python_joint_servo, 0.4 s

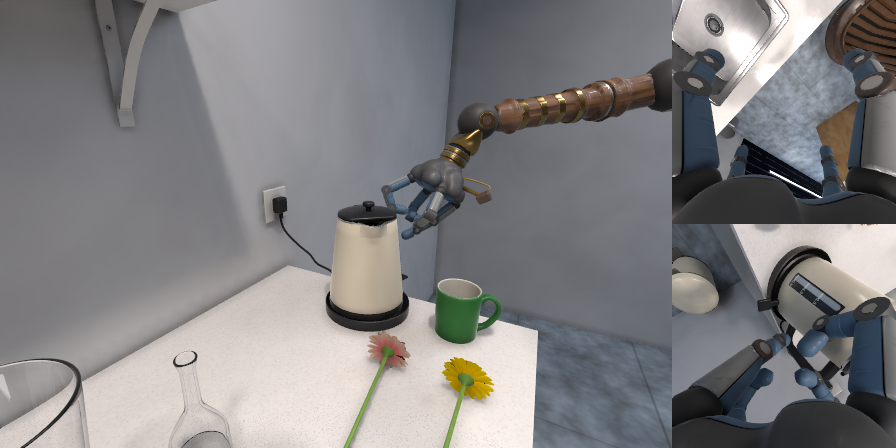R joints 73 79 -102 109 78 -50 11, 708 -326 148, 39 36 -85, 79 33 51, 15, tips 0 0 179, 34 0 132, 0 35 132, -34 0 132. L joints -9 104 83 117 -106 -90 -19, 421 618 394, 0 0 -100, 0 -100 0, 195, tips 0 110 179, 110 0 179, 0 -110 179, -110 0 179. Torso joints 487. Camera 470 365 392, 50 -81 -30, -85 -52 -2
right.servo_j([1.272, 1.371, -1.787, 1.897, 1.363, -0.875, 0.194])
right.gripper.move(0.015)
right.move_thumb(0.000, 0.000, 0.179)
right.move_index(0.034, 0.000, 0.132)
right.move_middle(0.000, 0.035, 0.132)
right.move_ring(-0.034, 0.000, 0.132)
left.servo_j([-0.150, 1.813, 1.445, 2.045, -1.841, -1.571, -0.340])
left.gripper.move(0.195)
left.move_thumb(0.000, 0.110, 0.179)
left.move_index(0.110, 0.000, 0.179)
left.move_middle(0.000, -0.110, 0.179)
left.move_ring(-0.110, 0.000, 0.179)
torso.move(0.487)

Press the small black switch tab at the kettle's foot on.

right.servo_j([1.257, 1.294, -1.855, 1.839, 1.279, -0.823, 0.183])
right.move_thumb(0.000, -0.001, 0.179)
right.move_index(0.034, 0.000, 0.133)
right.move_ring(-0.034, 0.000, 0.133)
left.servo_j([-0.151, 1.812, 1.446, 2.048, -1.840, -1.569, -0.342])
torso.move(0.488)
